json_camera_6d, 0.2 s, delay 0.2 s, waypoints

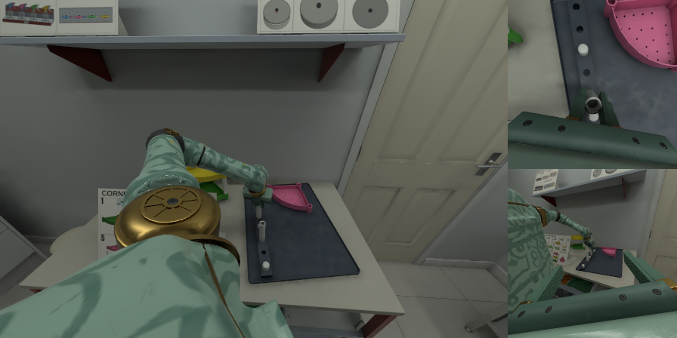R 345 275 40, -40 -42 81, 90 -36 26, 110. L 25 157 750, 9 62 78, 96 16 -23, 22. Base. Head 66 32. Camera 637, 0 -85 -53
{"right": {"position": [0.345, 0.275, 0.040], "rotation": [-0.180, -0.833, -0.524, 0.899, -0.355, 0.256], "gripper": 0.110}, "left": {"position": [0.025, 0.157, 0.750], "rotation": [0.269, -0.772, 0.576, 0.959, 0.159, -0.235], "gripper": 0.022}, "base": [0.000, 0.000, 0.000], "head": [1.146, 0.558]}

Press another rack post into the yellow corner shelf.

{"right": {"position": [0.345, 0.275, 0.040], "rotation": [-0.180, -0.832, -0.524, 0.899, -0.356, 0.256], "gripper": 0.110}, "left": {"position": [-0.010, 0.090, 0.744], "rotation": [0.268, -0.767, 0.583, 0.960, 0.161, -0.231], "gripper": 0.000}, "base": [0.000, 0.000, 0.000], "head": [1.143, 0.559]}
